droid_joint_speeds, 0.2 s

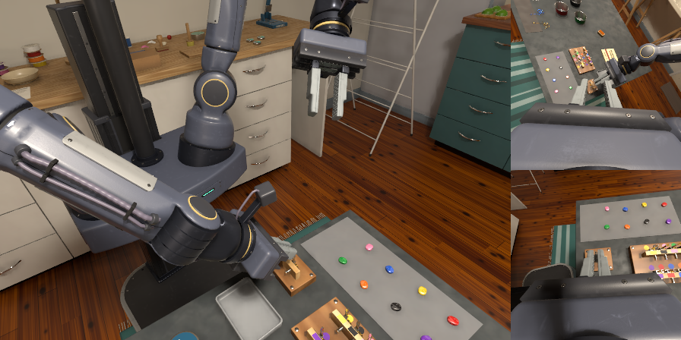R joints 1 44 16 103 28 26 83, 476 41 84, 11 70 -71, 99 -16 0, 6. L joints 52 -1 54 107 25 47 -50, 448 159 306, 46 -59 -66, -61 -75 25, 30. Torso joints 463. Camera 717 -208 527, -62 50 -60, 66 75 -6

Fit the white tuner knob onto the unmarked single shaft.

[-0.09, 0.05, -0.01, -0.04, 0.01, -0.04, 0.05, 1.00, 0.00, 0.00, 0.00, 0.00, 0.00, 0.00, 0.00, 0.73, 0.000]
